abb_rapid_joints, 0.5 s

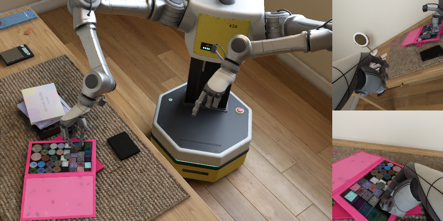R joints 102 80 -118 105 54 -53 135, 736 -462 40, 38 23 -90, 47 -88 -2, 3, tips 16 37 134, 17 64 136, 7 47 80, -11 43 71. L joints 117 53 -94 124 65 -57 86, 597 -29 183, 16 -8 -98, -89 41 -18, 0, tips 27 -85 102, 31 -118 131, 6 -44 71, -10 -41 63. Torso joints 447. Camera 1711 -99 1319, -68 -4 -73, -14 99 8
T_ROB_R: MoveAbsJ [101.7,80.2,-118.4,104.8,54.1,-52.6,134.9], vmax, fine, tool0;
T_ROB_R: g_MoveTo 2.8;
T_ROB_R: Set_thumb [16.2,36.6,134.3];
T_ROB_R: Set_index [17.2,63.8,135.6];
T_ROB_R: Set_middle [6.8,47.4,80.4];
T_ROB_R: Set_ring [-10.7,43.3,71.3];
T_ROB_L: MoveAbsJ [117.3,53.1,-93.9,124.2,64.8,-56.6,86.3], vmax, fine, tool0;
T_ROB_L: g_MoveTo 0.0;
T_ROB_L: Set_thumb [27.2,-85.2,102.3];
T_ROB_L: Set_index [31.1,-118.4,131.0];
T_ROB_L: Set_middle [5.5,-43.9,70.8];
T_ROB_L: Set_ring [-10.5,-40.6,63.0];
Set_torso [446.5];

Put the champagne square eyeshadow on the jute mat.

T_ROB_R: MoveAbsJ [101.4,80.1,-118.3,104.8,53.7,-52.6,135.2], vmax, fine, tool0;
T_ROB_R: g_MoveTo 3.2;
T_ROB_R: Set_thumb [15.9,35.9,134.6];
T_ROB_R: Set_index [17.1,64.3,135.7];
T_ROB_R: Set_middle [6.0,47.1,80.5];
T_ROB_R: Set_ring [-10.7,43.3,70.7];
T_ROB_L: Set_thumb [27.2,-84.9,102.6];
T_ROB_L: Set_index [31.3,-118.3,131.6];
T_ROB_L: Set_middle [5.7,-43.7,69.6];
T_ROB_L: Set_ring [-10.5,-40.7,63.0];
